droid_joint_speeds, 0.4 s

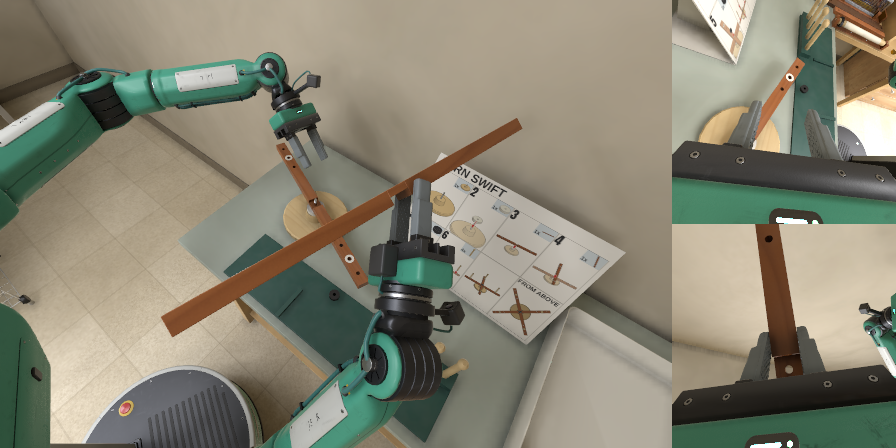R joints 41 -8 -6 102 -116 50 78, 696 0 473, 53 78 34, -16 49 -86, 30. L joints 80 56 -74 75 -53 72 -48, 698 320 265, 14 -75 -64, -89 -38 25, 50. Torso joints 606. Base. Camera 477 -186 779, 29 50 -82, 89 -45 4

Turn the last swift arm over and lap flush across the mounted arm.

[0.00, 0.00, 0.00, 0.00, 0.00, 0.00, 0.00, 1.00, 0.29, 0.14, -0.11, 0.60, -0.01, -0.67, 1.49, 0.55, -0.002, 0.000, 0.000, 0.000]
